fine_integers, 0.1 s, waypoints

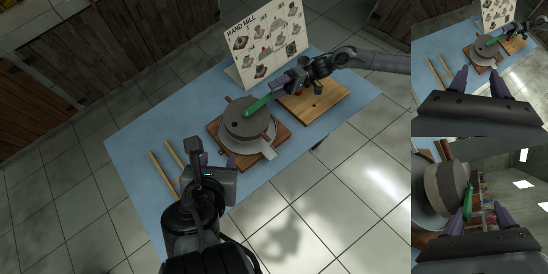R 602 -403 213, 69 73 1, 0 -1 100, 65. L 637 -27 442, 19 -65 -73, -96 -27 -1, 50. Base. Camera 539 77 867, 31 -31 -90, -90 -39 -18
60151,-40293,21305,7081,17725,17833,6482,63651,-2687,44183,20565,-15544,8106,4953,0,0,0

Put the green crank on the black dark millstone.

60271,-40486,20385,7064,17615,17932,5481,63699,-2664,44189,20487,-15622,8162,4953,7,42,-2
